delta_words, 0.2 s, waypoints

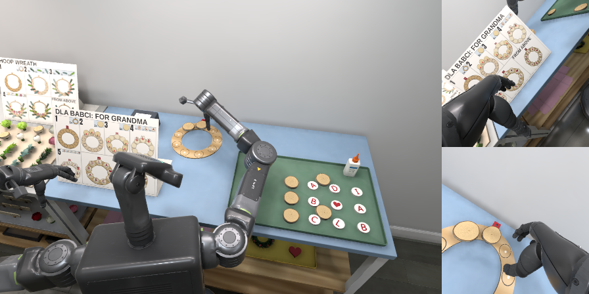R -51 814 968, 1 100 1, 27 -1 96, 64, tips 15 7 125, 24 86 125, 7 86 126, -10 40 66, -21 39 60. L -538 735 531, 3 100 3, -52 4 -86, 96, tips 15 12 123, 21 -106 124, 4 -106 125, -13 -107 122, -28 -104 102. Base. Camera 880, -1 71 70, 100 1 0

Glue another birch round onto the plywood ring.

R right 55 down 1 near 52 cw 6 open 1t500500500i500500500m500500500r500500500l500500500 L right 0 tipaway 0 B500500500
